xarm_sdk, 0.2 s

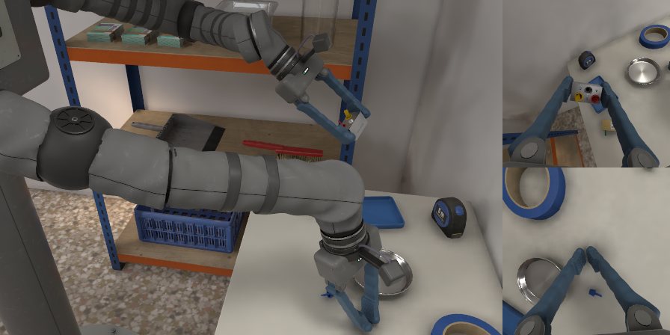R 759 -57 16, 31 -4 -95, -56 -82 -15, 3. L 695 237 207, 79 -4 -61, -33 -87 -38, 49. Camera 696 -534 614, -21 80 -56, 97 26 0
right.set_servo_cartesian([759.0, -56.5, 16.1, -170.9, -16.2, -37.0])
right.set_gripper_position(22)
left.set_servo_cartesian([694.5, 237.3, 206.9, -148.2, -44.3, -44.3])
left.set_gripper_position(333)

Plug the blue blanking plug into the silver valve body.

right.set_servo_cartesian([758.9, -56.7, 16.0, -170.9, -16.2, -37.1])
right.set_gripper_position(45)
left.set_servo_cartesian([694.4, 237.5, 207.2, -148.1, -44.3, -44.3])
left.set_gripper_position(265)
